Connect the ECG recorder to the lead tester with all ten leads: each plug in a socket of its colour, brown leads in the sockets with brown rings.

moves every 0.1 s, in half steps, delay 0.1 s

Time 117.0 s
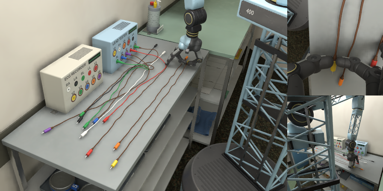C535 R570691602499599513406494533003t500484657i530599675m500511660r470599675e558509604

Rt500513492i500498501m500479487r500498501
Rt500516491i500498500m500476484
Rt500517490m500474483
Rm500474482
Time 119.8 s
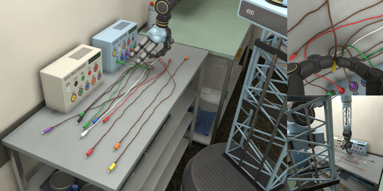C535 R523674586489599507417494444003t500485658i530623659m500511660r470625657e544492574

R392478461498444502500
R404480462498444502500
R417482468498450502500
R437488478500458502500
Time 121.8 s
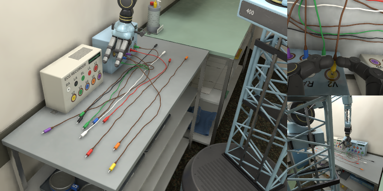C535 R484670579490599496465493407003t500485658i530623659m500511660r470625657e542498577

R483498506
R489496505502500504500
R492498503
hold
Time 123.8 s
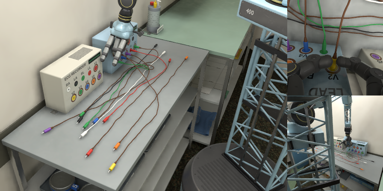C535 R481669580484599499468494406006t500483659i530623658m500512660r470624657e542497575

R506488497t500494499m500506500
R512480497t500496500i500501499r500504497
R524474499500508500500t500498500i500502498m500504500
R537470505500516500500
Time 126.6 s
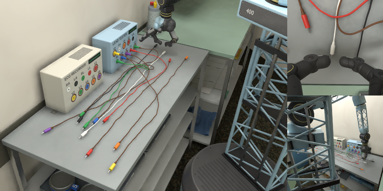C535 R539680638500599513408495539016t500479658i530624657m500518660r470625657e554503596

R502536498
R501552496
R499554496
R501548496500498500500
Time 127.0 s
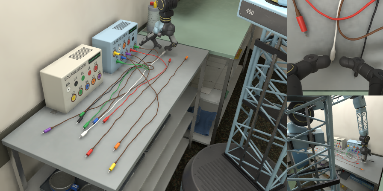C535 R540690637500599513408495539016t500479658i530624657m500519660r470625657e552511599

R500538498
R500526498
R500516498
R500508500
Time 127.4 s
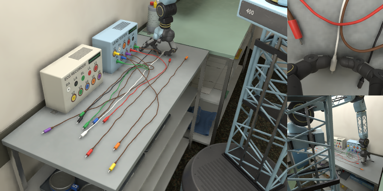C535 R539695637500599513408495539016t500479657i530624657m500518660r470625657e551516600

Rt500500501
hold
Rt500500502
Rt500501502m500499501
Rt500504502m500496501
Rt500504501
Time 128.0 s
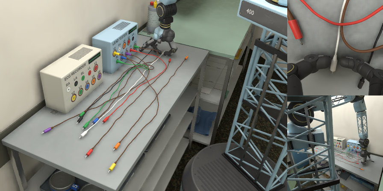C535 R540695637500599513408495539014t500480657i530624657m500518660r470625657e551516600

Rm500495500
Rt500503501m500495500
Rt500501500m500496498r500499501
Ri500497503r500497503
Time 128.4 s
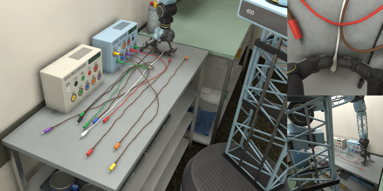C535 R540695637500599513408495539007t500484657i530624657m500514660r470625657e551516600

Rt500501500i500496504m500496498r500495504
Ri500495504r500496503
Ri500498502
Rr500498501
Ri500498501
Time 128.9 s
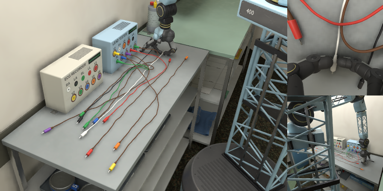C535 R540695637500599513408495539006t500484656i530621661m500513659r470620661e551516600

Ri500499500r500499501
R500502500
R500498500i500499501
R500490500
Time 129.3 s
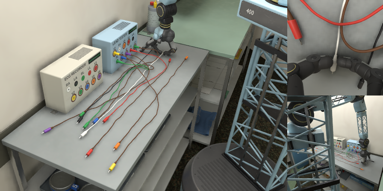C535 R540695637500599513408495539006t500484656i530620661m500513659r470619662e551516600

R500482500
R500476500t500503499i500498501m500496499r500499501
R500478498i500498501r500498501
R500486500i500498502r500498502
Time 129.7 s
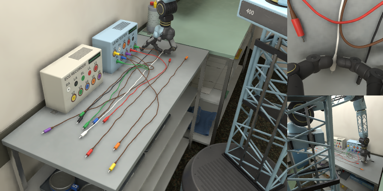C535 R540692637500599513408495539005t500484657i530617663m500512659r470618662e551513600

R500494500t500503498i500498502m500496498r500498502
Rt500504498i500497502m500495498r500497502
Rm500494497r500497502
Ri500507495r500507494
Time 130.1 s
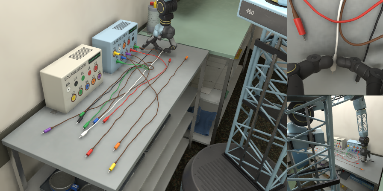C535 R539690637500599513408495539004t500484657i530615665m500512660r470615665e552511599

Rt500504498i500512490m500494497r500512490
hold
hold
Ri500505495
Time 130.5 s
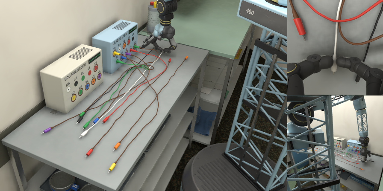C535 R539690637500599513408495539004t500484657i530622660m500512660r470625656e552512599

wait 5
Rt500502500i500502499m500497499r500498502
Rt500506497i500498501m500490495r500494505
Rt500510495i500494505m500484491r500493506
Rt500511494i500492506m500483490r500493506
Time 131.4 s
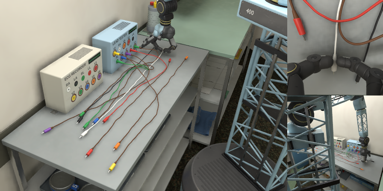C535 R539691637500599513408495539004t500484658i530621660m500512660r470622659e552512599

Ri500492506m500482489r500492506
Ri500492506r500492506
Ri500492505r500492506
Rt500511493i500492505r500492505
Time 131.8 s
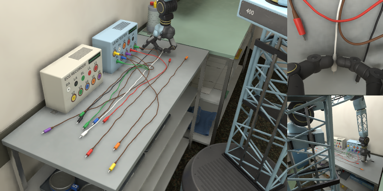C535 R539691637500599513408495539004t500485658i530612667m500512660r470613666e552512599

Ri500492505r500492505
Ri500492505r500492505
Ri500492505r500492505
Ri500494503r500491504
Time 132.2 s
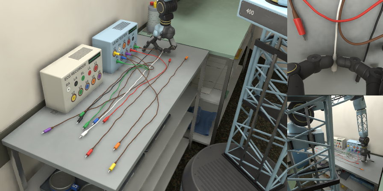C535 R539691637500599513408495539004t500485658i530602673m500512660r470604672e552512599

hold
hold
Ri500497501r500498501
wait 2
Ri500516491r500515492
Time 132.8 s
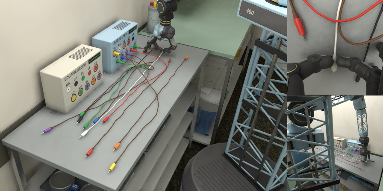C535 R539691637500599513408495539004t500485658i530595676m500512660r470595676e552512599

Ri500522487r500522487
Ri500521486r500521486
Ri500518487r500518487
Ri500512490r500512491
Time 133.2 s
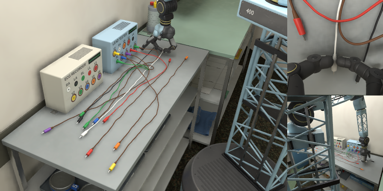C535 R539691637500599513408495539004t500485658i530616663m500512660r470616663e552512599

hold
Rr500502498
hold
hold
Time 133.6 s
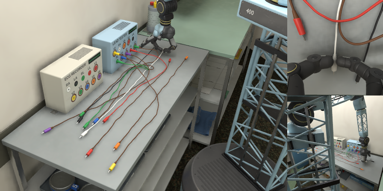C535 R539691637500599513408495539004t500485658i530626655m500512660r470625657e552512599

R507482495500492500500
R515464490500482500500
R518454482500470502500
R517456472500462502500
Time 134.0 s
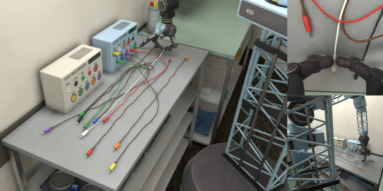C535 R541686636499599513405495531004t500485658i530626655m500512660r470624658e553508599

R503454463500452502500
R488452455500444502500
R469452447500440502500
R450454440498440502500
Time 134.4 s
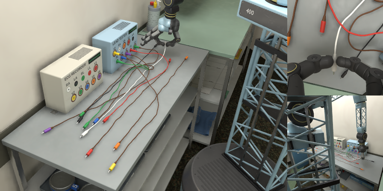C535 R541677628493599512400493496004t500485658i530626655m500512660r470624658e560497599

R429458434498440502500
R417460430498442502500
R408464425498442502500
R403468422498442502500
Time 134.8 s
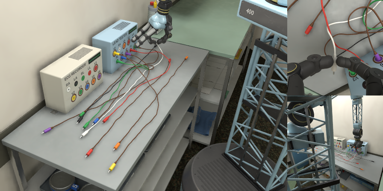C535 R524667612487599507414492450004t500485658i530626655m500512660r470624658e559488591

R403476420498440502500
R409486419496442501500e481502480
R422498423496444501500e483514490
R437506429496448502500
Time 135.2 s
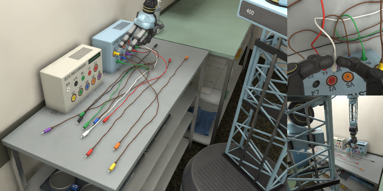C535 R505664596485599500441491420004t500485658i530626655m500512660r470624658e555488586

R453514444498456502500
R468520458498464502500
R477524475498476502500
R485524490498486502500
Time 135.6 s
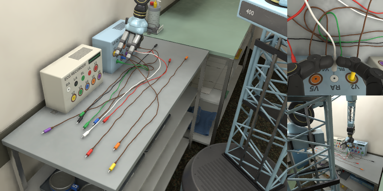C535 R497668586485599495465490407004t500485658i530626655m500512660r470624658e552494587

R492514497
hold
hold
hold
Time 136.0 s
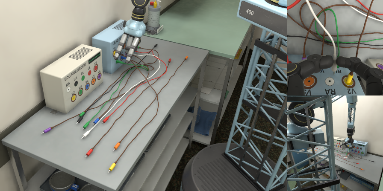C535 R496670586485599494467489406004t500485658i530626655m500512660r470624658e551496588

R500500500
hold
R498500500500500498500
R489498507497508490500
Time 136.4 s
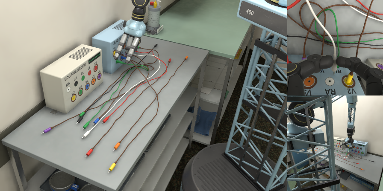C535 R496670586485599494467489406004t500485658i530626655m500512660r470624658e551496588

R476498515493516479500
R470498518494514481500
R473500513
R479500511501502504500
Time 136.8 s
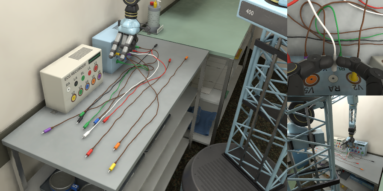C535 R491670589495599491459490410004t500485658i530626655m500512660r470624658e550500590

R485502506506500513500
R485502506506496515500
R483496508505494511500r500505495
R485492508503494506500r500507493
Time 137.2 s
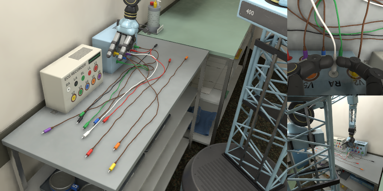C535 R488670590488599494461490408004t500485658i530626655m500512660r470624658e550500589

Rr500507493
R492496501500500502500
hold
hold
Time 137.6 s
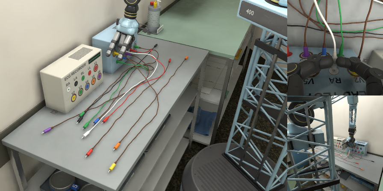C535 R488669591486599495463490408004t500485658i530626655m500512660r470628654e550499589

hold
hold
hold
hold
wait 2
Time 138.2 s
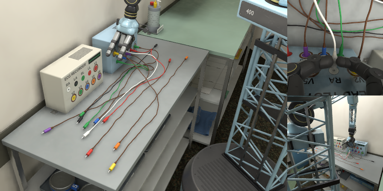C535 R487669591486599495463490408004t500484658i530626655m500512660r470629653e550499589

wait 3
R486496500501494506500
R480498501503488512500
R482498500503490510500
R488498498
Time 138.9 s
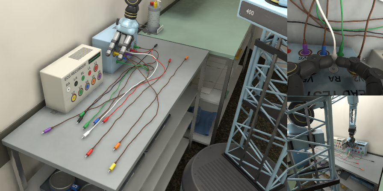C535 R486669592482598495468490406004t500484659i530626655m500511660r470629653e550499590

Rr500498501
Rr500500499
Rr500503497
Rr500506494
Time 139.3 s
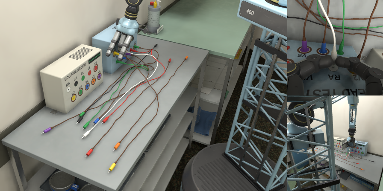C535 R485669592480598496470490405004t500483659i530626655m500510660r470626655e551499590

Rr500505495
Rr500501498
hold
hold
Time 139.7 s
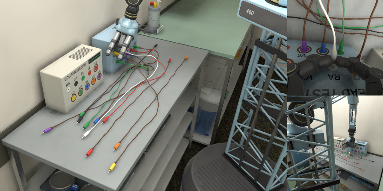C535 R485669592480598496470490405004t500483659i530626655m500510659r470630652e550499590

Rr500497503
Rr500494506
Rr500493507
R496498497r500493507
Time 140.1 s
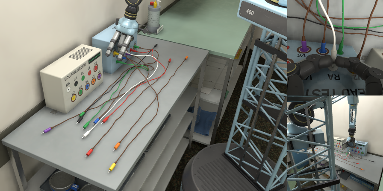C535 R485669592481598496469490405004t500483659i530626655m500510659r470626655e550499590

Rm500485491r500494506
Rm500486492r500499501
hold
hold
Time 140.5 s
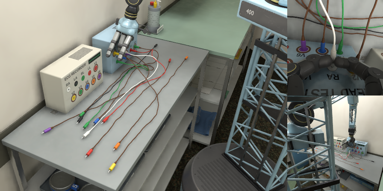C535 R485669591480598496470490405003t500482660i530626655m500508658r470622660e551499590

hold
hold
hold
hold
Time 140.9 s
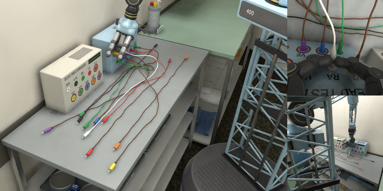C535 R485669591480598496470490405003t500482660i530626655m500508658r470622659e551499590

hold
R502498500
R508498501
R514498498r500506494
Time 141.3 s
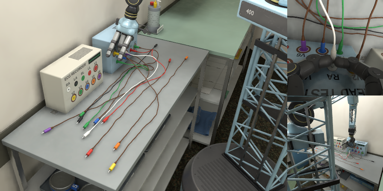C535 R485669591480598496470490405000t500486658i530626655m500504655r470622659e551499590

R519500494r500507493
R523500489r500504496
R527500487
R529498486r500499501
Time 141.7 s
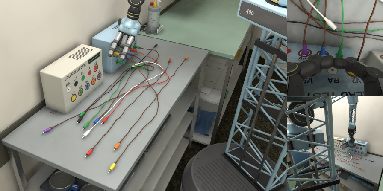C535 R489669590481598496470490405000t500486657i530626655m500504655r470627654e551498589

R529500488
R519500492
hold
hold
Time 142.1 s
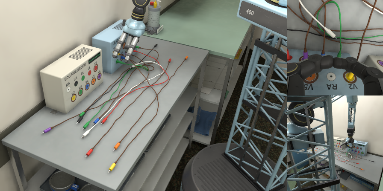C535 R494669588481598496469490405000t500486657i530626655m500504655r470627655e552496588

R500500500
hold
hold
hold
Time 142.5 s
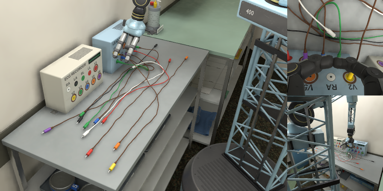C535 R494669588481598496469490405000t500486657i530626655m500504655r470627655e551495588

hold
hold
hold
hold
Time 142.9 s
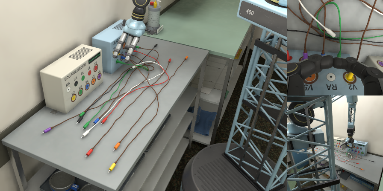C535 R494669588481598496469490405000t500486657i530626655m500504655r470627655e551495588

R512498500500494498500t500499501i500498502m500509505r500498502
R524496499502486498500t500495501m500513505
R536494499502480498500t500491501m500516505
R542494501501476496500t500490500m500513502
